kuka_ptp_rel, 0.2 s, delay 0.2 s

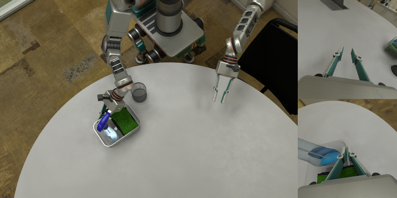R joints 4 26 28 111 121 121 20, 388 -754 69, 4 -74 -67, -100 3 -8, 4. L joints 74 -1 -83 69 -143 39 20, 686 -229 140, 49 -69 -53, -78 -62 9, 31. Torso joints 254. Camera 870 -739 1452, -29 17 -94, 61 79 -4

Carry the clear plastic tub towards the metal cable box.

R: PTP_REL {A1 2.41, A2 -0.45, A3 -3.39, A4 -0.76, A5 0.28, A6 -0.91, A7 -0.32}
R: GRIP(0.0)
L: PTP_REL {A1 0.14, A2 0.03, A3 0.03, A4 0.15, A5 -0.10, A6 0.15, A7 0.08}
SET_torso({t1 -0.9})
